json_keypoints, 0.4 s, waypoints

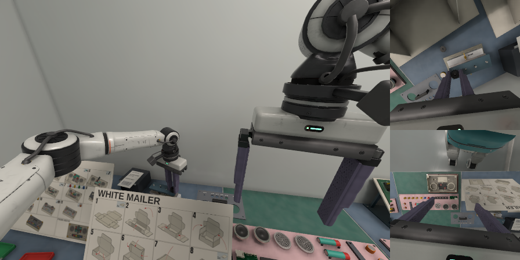R 367 -63 1179, 0 0 -100, 0 100 0, 128. L 570 259 915, 0 0 -100, 24 97 0, 25. Base. Camera 159 28 1390, 88 28 -38, 30 -95 0
{"right": {"points": [367.3, -63.4, 1298.9, 367.2, -137.0, 1178.7, 367.5, 11.0, 1179.2]}, "left": {"points": [570.4, 259.2, 1035.1, 575.7, 281.1, 915.1, 564.9, 237.8, 915.0]}, "base": [0.0, 0.0, 0.000]}

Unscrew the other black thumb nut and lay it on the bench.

{"right": {"points": [367.1, -63.6, 1298.9, 367.0, -137.2, 1178.7, 367.3, 10.7, 1179.1]}, "left": {"points": [570.5, 259.2, 1035.1, 566.9, 268.9, 915.1, 573.7, 249.9, 915.1]}, "base": [-0.2, 0.0, 0.000]}
